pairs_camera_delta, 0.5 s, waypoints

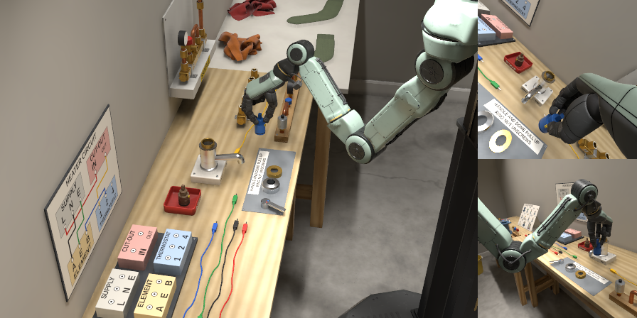R 68 -132 2270, 1 79 61, -100 -1 3, 15, tips 20 37 148, 31 69 149, 8 73 150, -13 50 68. Base. Camera 1471, -1 -79 -61

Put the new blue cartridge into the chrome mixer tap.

position x=-110 y=+4 z=-42 rotation rx=-0.1 ry=-8.7 rz=-6.3 grip=-14 thumb thumb_x=+1 thumb_y=+12 thumb_z=-3 index index_x=-1 index_y=-5 index_z=-2 middle middle_x=+0 middle_y=-7 middle_z=-3 ring ring_x=+0 ring_y=+2 ring_z=-1 | base forward=+0 left=+0 turn_left=+0.0
